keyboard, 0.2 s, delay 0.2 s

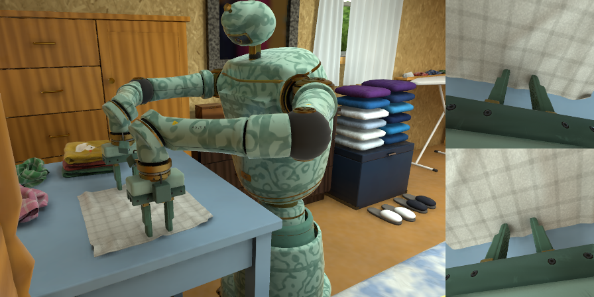R -273 371 864, 0 100 0, -86 0 -51, 35. L -140 371 627, 0 100 -1, 87 0 50, 34. Base. Camera 1204, 0 30 95, 100 1 0

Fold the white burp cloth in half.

R> r1 x6 L> x5
